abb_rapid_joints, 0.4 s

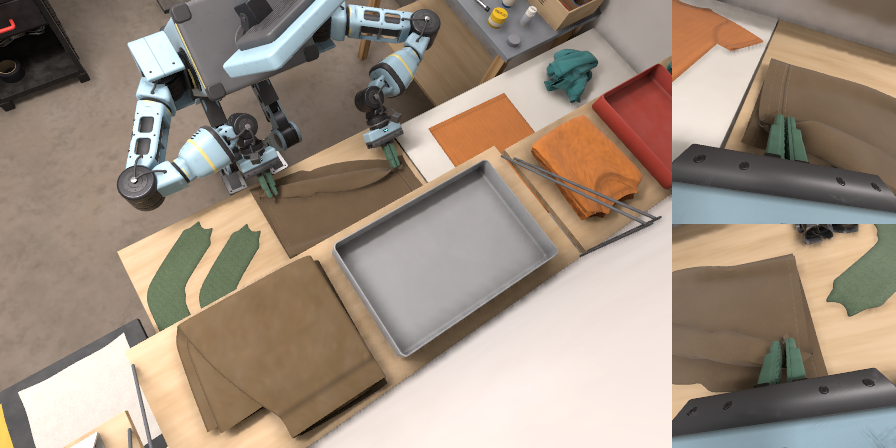R joints 128 39 -85 141 44 -101 95, 502 -128 792, 74 1 -67, 1 -100 0, 8. L joints 134 62 -99 133 28 -71 86, 598 251 794, 87 0 -50, 1 -100 1, 3. Torso joints 186. Base. Camera 1003 -357 1988, -25 27 -93, 52 85 10
T_ROB_R: MoveAbsJ [127.6,38.5,-84.6,141.2,44.0,-101.4,95.1], vmax, fine, tool0;
T_ROB_R: g_MoveTo 8.1;
T_ROB_L: MoveAbsJ [133.6,61.6,-98.5,132.9,27.6,-71.4,85.7], vmax, fine, tool0;
T_ROB_L: g_MoveTo 2.6;
Set_torso [185.5];
Set_base [0.0,0.0,0.0];

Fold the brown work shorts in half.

T_ROB_R: MoveAbsJ [127.0,38.8,-84.9,141.4,43.5,-101.2,95.1], vmax, fine, tool0;
T_ROB_R: g_MoveTo 4.1;
T_ROB_L: MoveAbsJ [133.2,61.9,-98.6,132.8,27.1,-71.1,85.7], vmax, fine, tool0;
T_ROB_L: g_MoveTo 1.5;
Set_base [0.2,0.0,0.0];
